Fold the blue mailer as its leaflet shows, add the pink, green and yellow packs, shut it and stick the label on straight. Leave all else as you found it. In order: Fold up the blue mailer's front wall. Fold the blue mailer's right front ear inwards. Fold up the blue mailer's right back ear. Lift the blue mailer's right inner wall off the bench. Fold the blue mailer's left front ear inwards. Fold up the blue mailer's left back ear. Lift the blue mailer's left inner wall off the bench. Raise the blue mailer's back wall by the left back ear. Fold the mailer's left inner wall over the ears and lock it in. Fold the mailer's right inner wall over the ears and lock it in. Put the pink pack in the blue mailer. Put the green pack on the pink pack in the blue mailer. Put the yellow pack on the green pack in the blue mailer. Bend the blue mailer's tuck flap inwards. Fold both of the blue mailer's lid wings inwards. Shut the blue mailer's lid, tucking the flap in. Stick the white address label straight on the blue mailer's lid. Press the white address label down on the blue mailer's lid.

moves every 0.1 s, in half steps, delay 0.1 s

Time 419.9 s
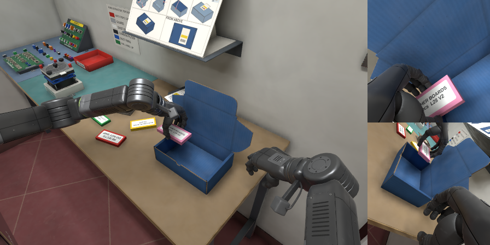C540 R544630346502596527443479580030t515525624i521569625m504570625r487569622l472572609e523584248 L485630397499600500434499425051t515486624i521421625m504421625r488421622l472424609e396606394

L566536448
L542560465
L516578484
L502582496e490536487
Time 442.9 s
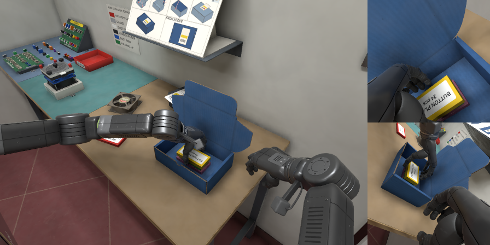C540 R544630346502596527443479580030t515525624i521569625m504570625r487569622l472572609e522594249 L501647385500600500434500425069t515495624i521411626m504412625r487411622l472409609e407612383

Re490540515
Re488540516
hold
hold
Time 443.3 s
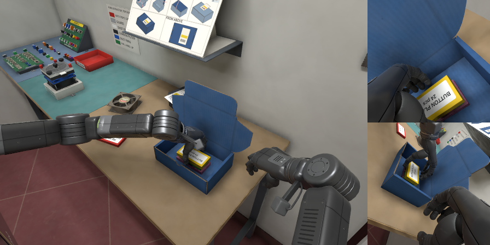C540 R544630346502596527443479580030t515525624i521569625m504570625r487569622l472572609e520602252 L501647385500600500434500425069t515495624i521411626m504412625r487411622l472409609e407612383

hold
R485472510500512502500 L498460500
R472448519500524504500 L496424500500502500500t500497500i500502500m500503500r500503500l500502500
R459438529500534504500 L488410501504512498500t500492500i500508500m500508500r500508500l500508500
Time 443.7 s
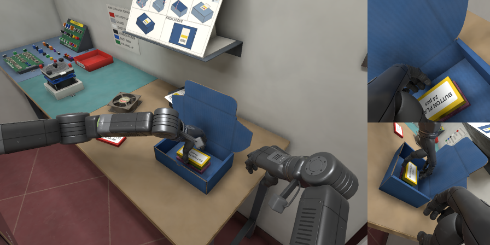C540 R543627347503596527447478582030t515525624i521569625m504570625r487569622l472572609e520603252 L501643385500600500434500425069t515495624i521411626m504412625r487411622l472409609e407612383

R453450532500538504500 L476432503507524495500t500488500i500511500m500512500r500512500l500512500
R450456536501540506500 L471458507511534493500t500489500i500511500m500512500r500512500l500512500e458488539
R452458536501540506500 L469478510511540493500t500490500i500512500m500512500r500512500l500511500
R454458536501540506500 L469494510511540495500t500491500i500506500m500505500r500505500l500505500
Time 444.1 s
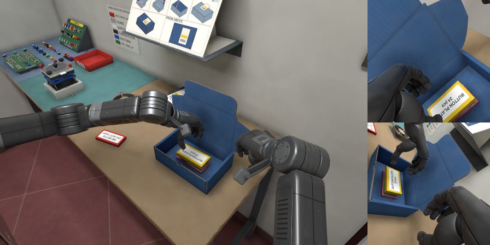C540 R535618353506596526470477593030t515525624i521569625m504570625r487569622l472572609e520600249 L497631386504600505423506437045t515484624i521423626m504424625r487424622l473423609e404607388

R454460536501542506500 L467498508511540493500t500498500i500506500m500505500r500505500l500504500
R452458536501542506500 L467500508511542493500t500497500m500502500
R450458536501542506500 L465500508511542493500m500501500l500501500
R450458536501542506500 L467500510511540493500t500493499i500504499m500502500
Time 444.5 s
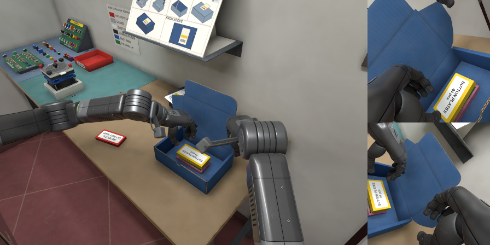C540 R528611359509597524494476597030t515525624i521569625m504570625r487569622l472572609e521598252 L492631387509599511410513458034t515479625i521430626m504430625r487429622l473428609e392608395

R452458536501542506500 L467500510511540493500t500499500i500501500m500501500
R454458536501542506500 L467502510511540493500t500499500m501500500
R454460536501542506500 L467500508511542493500i500498500m500499500
R452458536501542506500 L467500508511542493500
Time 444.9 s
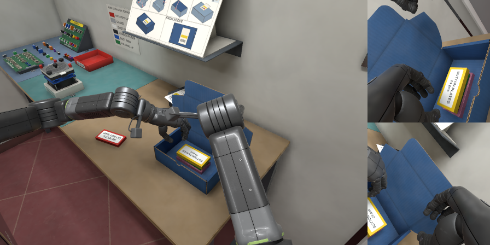C540 R518603367512597521525476594030t515525624i521569625m504570625r487569622l472572609e521595263 L486632390518597515403520489029t515476624i521432626m504431625r487430622l472428609e381609399

R452458536501542506500 L467500510513540492500
R455454544501542506500 L467502510513540492500
R462450551501540506500 L467502510511540493500
R476442567502534504500 L467502510511540493500
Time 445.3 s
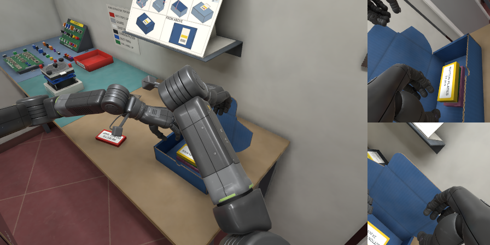C540 R509595375514597518551478583030t515525624i521569625m504570625r487569622l472572609e518591279 L480632391528594517405525518030t515476624i521431625m504430625r487430622l472428609e370608402

R491436580504528500500 L467502510511540493500
R510434589506516497500 L467504510513542492500
R524446586507506495500 L469508510511542495500
R526490563 L471524507511538495500
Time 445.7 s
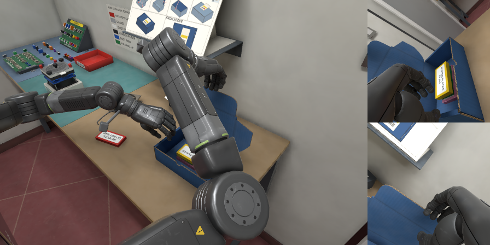C540 R508583391516597518564476573030t515525624i521569625m504570625r487569622l472572609e511582297 L474633394537592516415527545030t515476624i521431625m504430625r487430622l472428609e361606404

R519538538504500496500 L476540505509532495500
R512568515 L484560504508520497500e485522492
R504568504 L494564499504510498500e495524491
R502544496 L498546496
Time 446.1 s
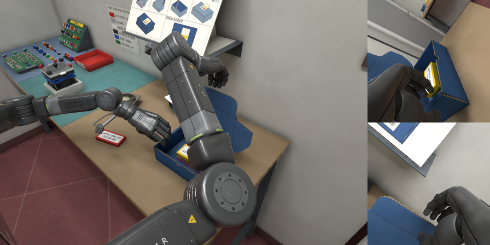C540 R512590398518596520564473572030t515525624i521569625m504570625r487569622l472572609e507583302 L470642395542590514425526561030t515476624i521431625m504430625r487430622l472428609e357608403

R500520496502500500500 L500520496
hold
Rt500502500i500497500m500497500r500497500l500497500 Lt500497500i500502500m500503500r500503500l500503500
Rt500505500i500495500m500495500r500495500l500495500 Lt500495500i500504500m500505500r500505500l500505500
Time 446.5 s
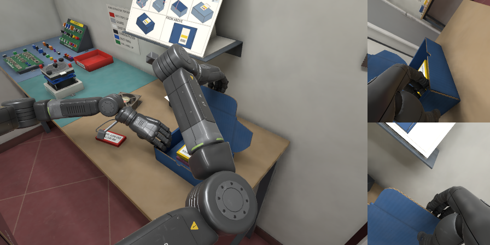C540 R512594398518596520564473572030t515525624i521569625m504570625r487569622l472572609e508587301 L470646395543589514426526561030t515476624i521431625m504430625r487430622l472428609e356610402

Ri500495500m500495500r500495500l500495500 Lt500495500i500504500m500505500r500505500l500505500
Rt500504500i500495500m500495500r500494500l500495500 Lt500495500i500504500m500505500r500505500l500505500
Rt500504500i500495500m500495500r500494500l500495500 Lt500496500i500504500m500505500r500505500l500505500
Ri500495500m500495500r500494500l500495500 Lt500496500i500504500m500505500r500505500l500505500
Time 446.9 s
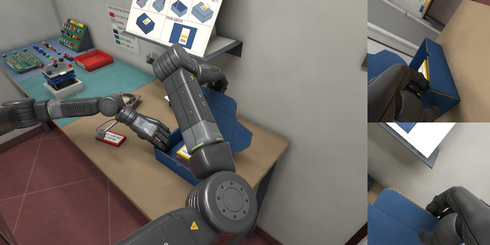C540 R512594398518596520564473572019t515530624i521563625m504564625r487563622l472566609e508587301 L470646395543589514425526561019t515470624i521435625m504437625r487436622l472434609e356610402

Rt500503500i500495500m500495500r500494500l500495500 Lt500496500i500504500m500505500r500505500l500505500
Rt500504500i500495500m500495500r500494500l500495500 Lt500496500i500504500m500505500r500500499l500505500
Rt500504500i500495500m500495500r500494500l500495500 Lt499500500i500505500m500505500r500499500l500505500
Rt500504500i500494500m500495500r500494500l501495500 Lt500501500i500505500m500501500l500505500
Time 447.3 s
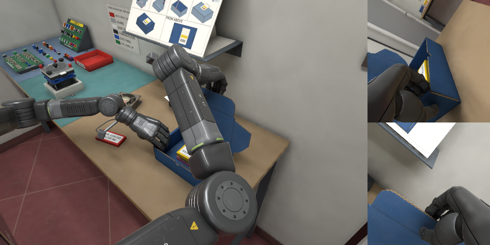C540 R512594398518596520564473572009t515534624i521557626m504557625r487556622l472559609e508587301 L470646395543589514426526561011t515467625i521440625m504442626r487439622l472441609e356610402

Rt500504500i500494500m500495500l501495500 Li500505500l500505500
Rt500504500m500495500r501498499l500496500 Li500505500l500504500
Rt500503499i500498499m500500499r501497499l500494500 Li500505500
Rt501508497i500496498m500500499l500499500 Lt500495499i500502499m500502499r500501499
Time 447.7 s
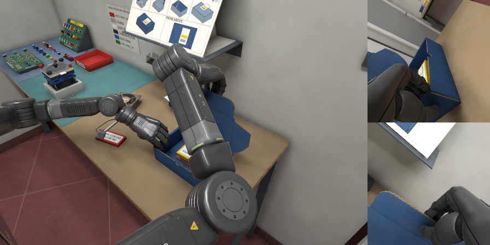C540 R512594398518596520563473572001t515536625i521552626m504552626r487552622l472554609e508587301 L470646395543589514426526561010t515468625i521445626m504442626r487438622l472446609e356610402

Rt501514495i499494497m500499498r500498499l501499500 Lt501490497i499504498m500503499r500502499
Rt501515495m500498499r500498499l501498499 Lt501485495i499506497m500505498
Ri499494498m500497499l501498499 Lt501485495i499507497
Li500508497m501505498l501501500
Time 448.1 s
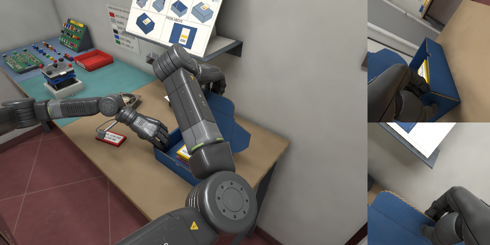C540 R512594398518596520563473572000t515537624i521551625m504552624r487552622l472554610e508587301 L470646395543589514425526561007t515466624i521446625m504443626r487439621l472447609e356610402

hold
Lr500502500
hold
hold
hold
Li499507497r501503499
R502498496 L502496496
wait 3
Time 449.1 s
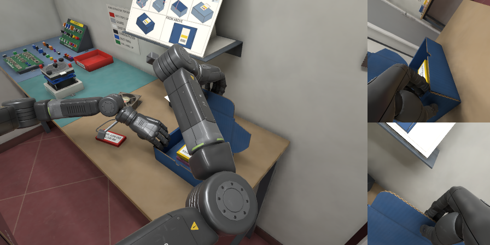C540 R512594398518596520563473572000t515537624i521551625m504552624r487552622l472554609e508587301 L471646395543589514426526561006t515466624i521446625m504443625r488440622l473448609e357610402

R497500492511500491500
R492502487524502479500e517522470
R488504483531502472500
R488504483531502472500
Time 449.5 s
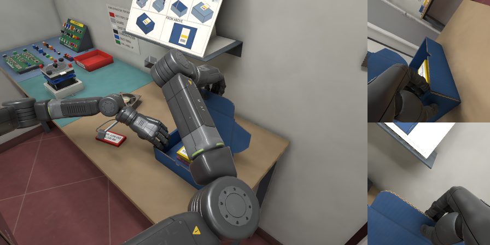C540 R511594398524593527561464570000t515537624i521551625m504552624r487552622l472554609e510589298 L471646395543589514426526561006t515466624i521446625m504443625r488440622l473448609e357610402

R488508483531500472500
R490510483531500472500
R488512483531500472500
R490514485531502474500 Lt502486496i499506498
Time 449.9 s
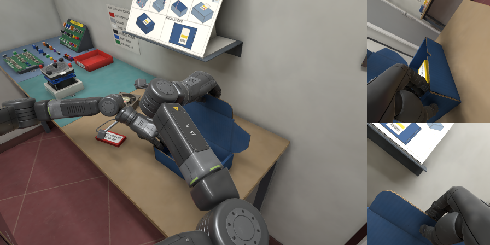C540 R509595395539580545552440561000t515537624i521551625m504552625r487552622l472555610e512596291 L471646395543589514426526561006t515466624i521446625m504443625r488440622l473448609e357610402

R497518490531502474500
R504522500531502474500e496540480
R515526510531502472500e490538487
R523530522531502472500e487540493
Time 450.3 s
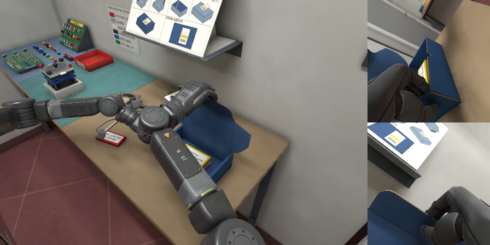C540 R508596394551562559540421547000t515537624i521552626m504552625r487552622l472556610e512603286 L471646395543589514426526561006t515465624i521446625m504443625r488440622l473448609e357610402

R525534523531502472500e482542498
R522538520531502474500e480542502
R518538516531502474500t501512496m501496498l502496499
R516538512529500476500t501509497i500495498m501497498r500498499l501497499
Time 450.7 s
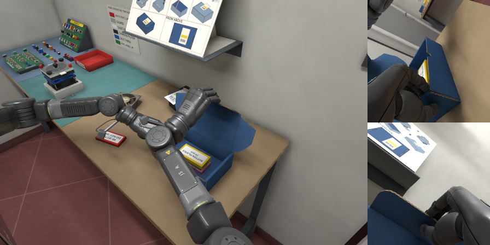C540 R512599399561538569525408529000t515538624i521552626m504552625r487552622l472555610e510610286 L471646395543589514426526561006t515465624i521446625m504443625r488440622l473448609e357610402

R506528503518500486500t500503499i500498499m500499499r500499500l500499500
R497516494506500497500t500499500i500501500m499501500r500501500l499501500
R490510487498500502500t500498500i500501500m499501500r500501500l500503500
R490510485495500505500t500499500l500502500
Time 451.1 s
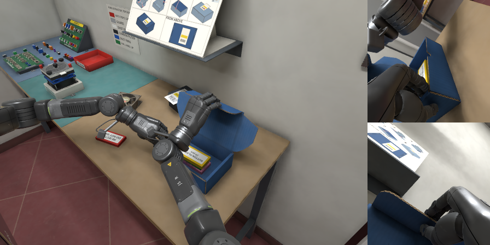C540 R514604400564522573515403517000t515538624i521553626m504553625r487553623l473555610e507615286 L471646395543589514426526561006t515465624i521446625m504443625r488440622l473448609e357610402

R490508485495500505500t500499500i500500499m500501500r500501500l500502500
R490508487495500507500t500497500i499502500m500502500r500502499l500502500
R493512489495500507500t500493500i499510499m500508499r500509499l500506499
R495516493493502507500t500497500i500506499m501505499r500506499
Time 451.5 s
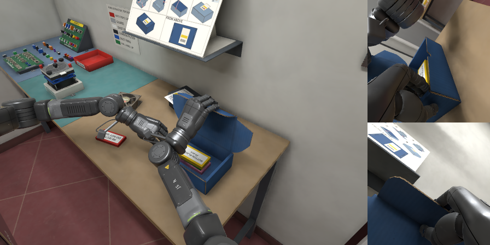C540 R512605398564526573516403520003t515537624i521555626m503555625r487555623l472558610e507616284 L471646395543589514426526561006t515465624i521446625m504443625r488440622l473448609e357610402

R497516494491502509500t500493500i500510498m501509499r501509499l499510499
R497514494491500509500t500496500m501506500r501507499l500507499
R499516494493500509500t500495500i500508499m501507500r502508498l501507499
R499516494493500507500t500496500i501506499m501506500r502507499l501506499
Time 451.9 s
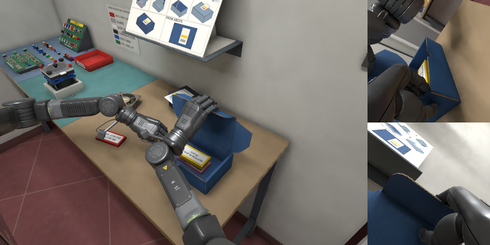C540 R510607397563533571522406525022t515529624i520567624m504567625r487567622l472569609e507616283 L471646395543589514426526561006t515465624i521446625m504443625r488440622l473448609e357610402

R498516496493500507500i501504500m501504500l501504500
R498516496491500509500t500496501i501503500m500504500r501504500l501503500
R498516496491500509500m500501500r500501500l500501500e504496498
R498520496491500509500t500496501i500500501m500501500r500501500l500502500e504496498 L500498498t503486496i500505498r500504498
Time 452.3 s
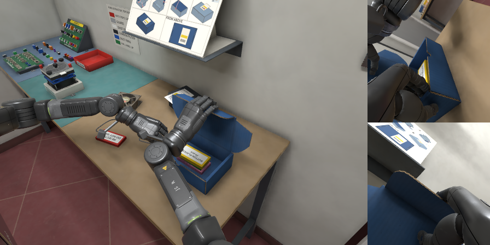C540 R510610396561539569525408529035t515525624i521575624m505575625r489575621l473576608e507617283 L471646395543589514426526561006t515465624i521446625m504443625r488440622l473448609e357610402

R498522496491500509500t500497500m500498500r500501500
R498524496491500509500t500496500i499498501m500499500r499500500l500502501
R498528496489500511500m500496499l500500501
R500532498487500514500t500495500i499496500m499496499r499498500l500501501
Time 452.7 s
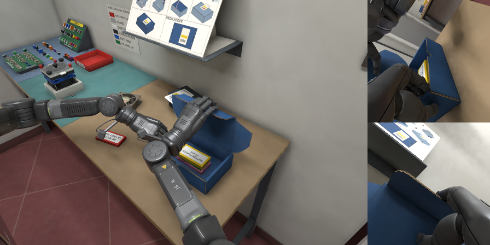C540 R509611395560544567529410533045t515521625i521581626m505581626r489581621l473580608e508615283 L471646395543589514426526562006t516465625i522446625m504443625r488440621l473448609e357610402

R502538498485500514500i500494500m499494499r500496500
R502540498484500514500i500491499m500491498r500494500l500499501
R502540500i500488499m500488499r500491500
Ri500485499m500485498r500488500l500496501
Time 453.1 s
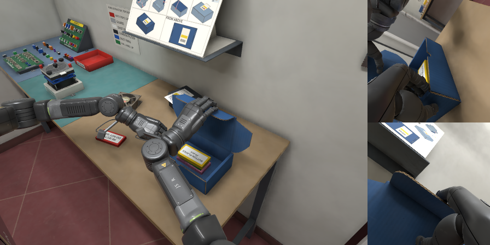C540 R508612394557551564533414538055t515517625i521587626m504587626r488586621l473584609e508615283 L470646394543589514426526562006t515465624i522446625m504443626r488440621l473448609e357610402

Ri500482499m500483498r500487500l499497501
Ri500481499m500481498r500485499l499497501
Ri500479498m501480497r500484499l499497500
Ri500479498m501479497r500484499
